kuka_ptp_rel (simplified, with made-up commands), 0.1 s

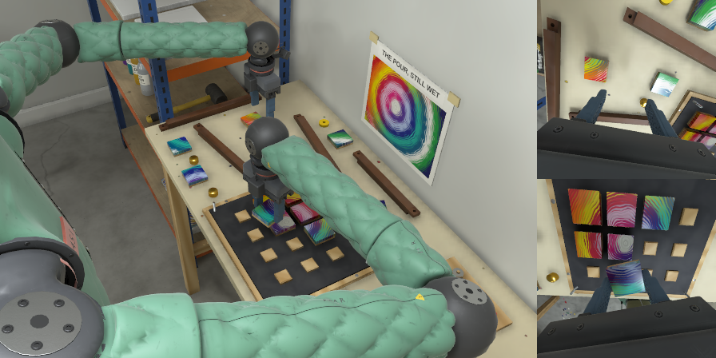R joints 72 17 -93 111 -110 89 81, 580 137 105, 0 -1 -100, 22 -97 1, 53. L joints 49 60 -55 99 71 -91 33, 757 460 112, -1 -1 -100, 0 -100 1, 68. Torso joints 781. Base. Camera 144 -589 1029, 37 61 -70, 85 -52 -1

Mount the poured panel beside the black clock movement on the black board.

R: PTP_REL {A1 -1.08, A2 -0.44, A3 -0.22, A4 -0.11, A5 -1.11, A6 0.09, A7 4.67}
R: GRIP(43.1)
L: PTP_REL {A1 0.24, A2 0.68, A3 -0.24, A4 -2.17, A5 0.64, A6 0.89, A7 -2.13}
SET_base({forward 0.0, left -0.1, turn_left -0.05})
